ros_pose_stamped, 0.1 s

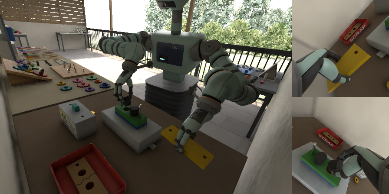R 572 55 922, 0 21 -98, 99 -12 -3, 29, tips 13 18 104, 20 59 105, 5 60 105. L 617 341 888, 1 0 -100, -99 15 -1, 49, tips 12 -9 104, 20 -70 105, 6 -71 106. Base. Camera 947 408 1185, -74 -50 -44, -59 81 7
right_pose: {position: {x: 0.5717, y: 0.0546, z: 0.9221}, orientation: {x: -0.746, y: -0.658, z: -0.069, w: 0.081}}
right_gripper: {position: 0.0291}
right_thumb: {thumb_x: 0.0128, thumb_y: 0.0175, thumb_z: 0.1045}
right_index: {index_x: 0.0202, index_y: 0.0588, index_z: 0.1052}
right_middle: {middle_x: 0.0054, middle_y: 0.0597, middle_z: 0.1052}
left_pose: {position: {x: 0.6174, y: 0.3412, z: 0.8884}, orientation: {x: -0.651, y: 0.759, z: -0.003, w: 0.001}}
left_gripper: {position: 0.0489}
left_thumb: {thumb_x: 0.0116, thumb_y: -0.0089, thumb_z: 0.1044}
left_index: {index_x: 0.0199, index_y: -0.0700, index_z: 0.1053}
left_middle: {middle_x: 0.0055, middle_y: -0.0708, middle_z: 0.1055}
base: {forward: 0.0000, left: 0.0000, turn_left: 0.000}

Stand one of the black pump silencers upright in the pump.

right_pose: {position: {x: 0.5724, y: 0.0562, z: 0.9211}, orientation: {x: -0.748, y: -0.663, z: -0.003, w: 0.030}}
right_gripper: {position: 0.0141}
right_thumb: {thumb_x: 0.0146, thumb_y: 0.0334, thumb_z: 0.1006}
right_index: {index_x: 0.0190, index_y: 0.0502, index_z: 0.1033}
right_middle: {middle_x: 0.0052, middle_y: 0.0500, middle_z: 0.1022}
left_pose: {position: {x: 0.6174, y: 0.3410, z: 0.8887}, orientation: {x: -0.651, y: 0.759, z: -0.003, w: 0.001}}
left_gripper: {position: 0.0343}
left_thumb: {thumb_x: 0.0136, thumb_y: -0.0259, thumb_z: 0.1024}
left_index: {index_x: 0.0193, index_y: -0.0614, index_z: 0.1051}
left_middle: {middle_x: 0.0056, middle_y: -0.0620, middle_z: 0.1038}
base: {forward: 0.0000, left: -0.0001, turn_left: 0.000}
